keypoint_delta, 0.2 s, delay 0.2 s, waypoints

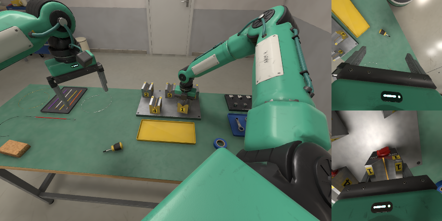R 107 594 655, 0 100 0, 96 0 -28, 60. L -248 292 375, 0 100 0, -76 0 -65, 110. Camera 648, 0 69 72, 100 0 0

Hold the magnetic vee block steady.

R499484500509499496490499502 L500500499499501500499500500
